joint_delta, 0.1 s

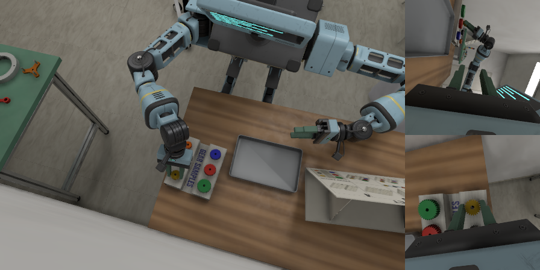R joints 137 23 -85 74 -102 83 44, 714 -130 839, 40 5 -91, 13 -99 0, 34. L joints 67 94 -33 130 9 33 -12, 453 226 912, 34 -94 -1, 1 -1 100, 36. Torso joints 196. Base. Camera 887 71 1792, -34 -16 -93, -34 94 -3

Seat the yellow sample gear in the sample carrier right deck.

R493503498505496493498514 L500501499500501500499500 B500500500
